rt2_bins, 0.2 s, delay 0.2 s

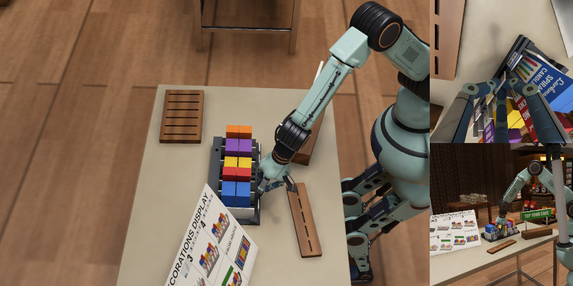R 452 297 68, 28 2 -96, 96 3 28, 3, tips 0 -11 147, 7 5 146, -8 5 146. Base. Camera 494 1274 1389, 7 -65 -75, -100 -8 -2

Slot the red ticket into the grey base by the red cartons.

0 129 128 124 128 128 127 255 128 128 128 128 128 128 128 128 128 128 128 128
